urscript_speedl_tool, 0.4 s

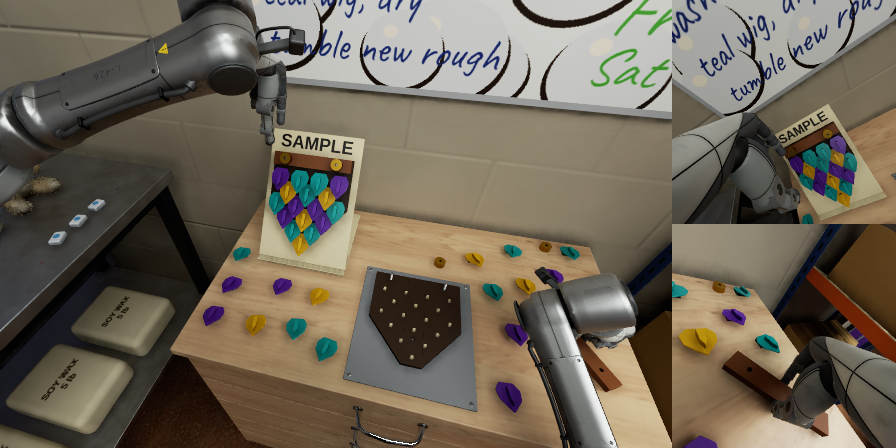R 474 616 310, -1 100 0, 96 1 29, 12, tips 15 31 134, 16 71 135, 7 47 76, -11 43 68. L -104 273 529, 0 100 0, -9 0 -100, 33, tips 13 -16 134, 16 -85 136, 7 -47 80, -11 -43 71. Base. Camera 636, 0 69 72, 100 0 0

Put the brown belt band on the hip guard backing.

speedl(in_tool([0.044, -0.049, -0.109, 0.00, 0.00, -0.23]), a=5) # right
rq_move(255) # right
set_thumb([-0.002, -0.004, 0.003]) # right
set_index([0.001, 0.002, 0.002]) # right
set_middle([0.000, 0.001, -0.011]) # right
set_ring([0.000, 0.001, -0.010]) # right
speedl(in_tool([0.000, 0.000, 0.000, 0.00, 0.00, 0.00]), a=5) # left
rq_move(200) # left
set_thumb([-0.001, -0.004, -0.001]) # left
set_index([0.001, 0.011, -0.001]) # left
set_middle([0.000, 0.000, 0.000]) # left
set_ring([0.000, 0.000, 0.000]) # left
set_base([0.000, 0.000, 0.000])
